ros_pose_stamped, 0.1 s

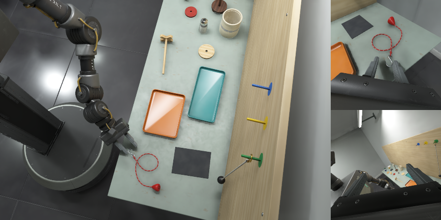R 330 -237 1508, 31 95 -7, 91 -31 -29, 110. L 497 36 782, 72 -28 -64, -56 -78 -28, 40. Camera 760 -143 2000, -15 30 -94, 93 37 -3
right_pose: {position: {x: 0.3301, y: -0.2368, z: 1.5078}, orientation: {x: -0.648, y: -0.340, z: -0.486, w: 0.478}}
right_gripper: {position: 0.1100}
left_pose: {position: {x: 0.4972, y: 0.0360, z: 0.7823}, orientation: {x: 0.844, y: -0.329, z: 0.425, w: 0.002}}
left_gripper: {position: 0.0396}

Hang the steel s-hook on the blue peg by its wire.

right_pose: {position: {x: 0.3305, y: -0.2386, z: 1.5075}, orientation: {x: -0.648, y: -0.339, z: -0.487, w: 0.478}}
left_pose: {position: {x: 0.4949, y: 0.0318, z: 0.7790}, orientation: {x: 0.844, y: -0.332, z: 0.422, w: 0.005}}
left_gripper: {position: 0.0416}
